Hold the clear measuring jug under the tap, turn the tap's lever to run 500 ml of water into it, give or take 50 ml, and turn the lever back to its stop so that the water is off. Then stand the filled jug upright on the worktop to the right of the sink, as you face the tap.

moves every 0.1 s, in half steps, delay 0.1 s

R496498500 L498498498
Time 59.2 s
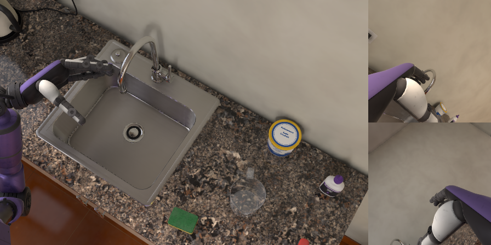C567 R509854234472497596593476526168t526482716i537682718m507683719r478684713l451681680e441961101 L418866425592506461461507408168t526518716i537318718m507317719r478316713l451319680e323967356

R498496500 L498496500
R498488500e510480484 L496490500e494490502
R496478498e514464470 L496480500e486478502
R494468496e512454470 L494470498e486468502
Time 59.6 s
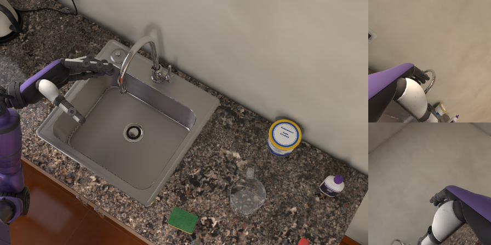C567 R509852234472496596593475527168t526482716i537682718m507683719r478684713l451681680e442957098 L418863425592506461461507408168t526518716i537318718m507317719r478316713l451319680e321965357

R496464498e512446474 L496464498e488462502
R498456500e512440476 L498458500e490456504
R498448498e516436478 L496450500e490452508
R496446498e518436482 L496446500e490450512
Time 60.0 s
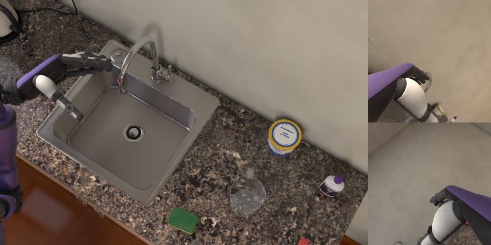C567 R509843234472496596593475527168t526481716i537682718m507683719r478684713l451681680e443945092 L418854424592506461461507408168t526518716i537318718m507317719r478316713l451319680e317956357

R496450498e514440486 L496450500e492452510
R496456500e508446490 L496456500e496456504
R496458500e506448492 L496458500e500458500
R498458498e506448492 L496458500e500458500
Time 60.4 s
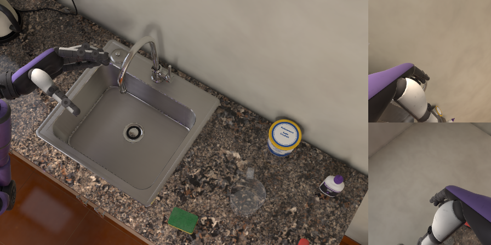C567 R509833234472497596593476527168t526481716i537682718m507683719r478684713l451681680e445933088 L418844425592506461461507408168t526518716i537318718m507317719r478316713l451319680e314945358

R498456498e508448492 L496458500e500456502
R496458500e506448494 L496460500e500458502
R496456500e508448496 L498458500e500456504
R496456500e508448496 L498456500e500456506
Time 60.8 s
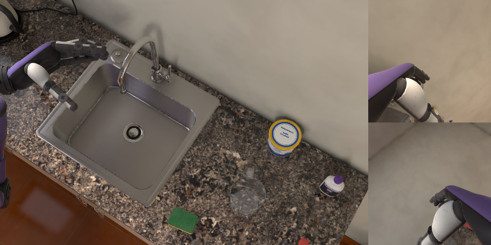C567 R509823234472496596593476527168t526481716i537682718m507683719r478684713l451681680e445922086 L418835425592506461461507408168t526518716i537318718m507317719r478316713l451319680e313936358

R498458498e508448494 L496456500e502456504
R498456498e508448494 L496456500e502456504
R496456500e508448496 L496458500e502456504
R496456500e508448496 L498458500e502456504
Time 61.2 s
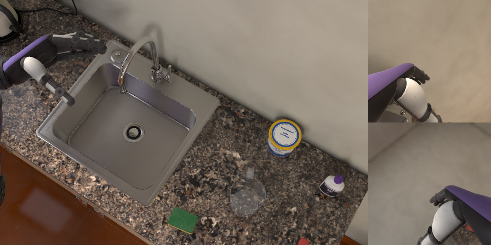C567 R509814234472496596593476527168t526481716i537682718m507683719r478684713l451681680e445911084 L418826425592506461461507408168t526518716i537318718m507317719r478316713l451319680e311926358

R498456500e508448496 L498458500e500456506
R498458498e508450496 L496458498e502456504
R496460498e508450496 L496458498e502458504
R496460500e508450496 L496458500e502458506
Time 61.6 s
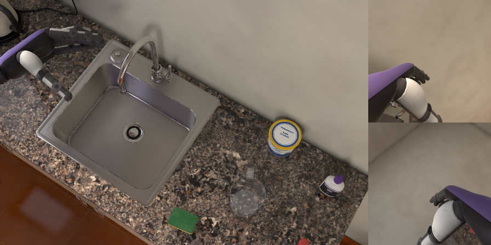C567 R509805234472497596593476527168t526481716i537682718m507683719r478684713l451681680e445901082 L418817425592506461461507408168t526518716i537318718m507317719r478316713l451319680e309917358

R496458500e510450498 L496460500e502456506
R496456500e510448498 L496458500e502456506
R496456500e510448498 L496456500e502454506
R496456498e510446496 L496456500e502454508
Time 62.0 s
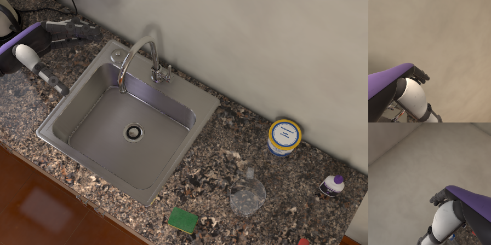C567 R509796234472496596593476526168t526481716i537682718m507683719r478684713l451681680e446890080 L418808425592506461461507408168t526518716i537318718m507317719r478316713l451319680e308908357

R496458498e510446496 L496460500e500456506
R496458500e512446496 L498458500e500456506
R496460500e510446496 L496460500e500456506
R496466500e506448494 L496468500e500458500
